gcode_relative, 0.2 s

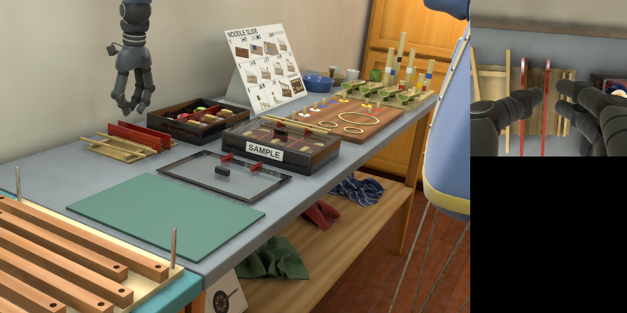R 947 -199 98, 8 -8 -99, -20 -98 7, 14, tips 0 -18 176, 15 18 178, -15 19 178. Camera 197 1080 520, 30 -89 -35, -93 -35 8

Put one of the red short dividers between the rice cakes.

G91 G1 X0.0 Y-0.1 Z0.0 A0.0 B0.0 C0.0 S15.3
M100 (thumb) 0.0 -2.0 -0.1
M100 (middle) 0.0 -1.1 0.7
